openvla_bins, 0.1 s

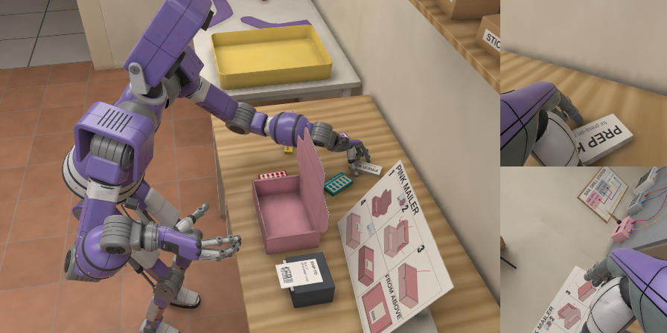R -68 128 1088, 78 -35 52, 62 58 -54, 96, tips 15 -12 123, 21 106 124, 4 106 125, -13 107 122. L 396 -2 1725, 46 84 30, -60 54 -59, 49, tips 15 -3 125, 15 -90 126, 6 -44 75, -10 -40 66. Base. Camera 1985, -1 -74 -68

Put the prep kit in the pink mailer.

128 128 128 128 128 128 255 128 128 128 128 128 128 128 128 128 128 128 128 128 128 128 128 128 128 116 128 125 128 128 132 128 128 128 128 128 128 128 128 128 128
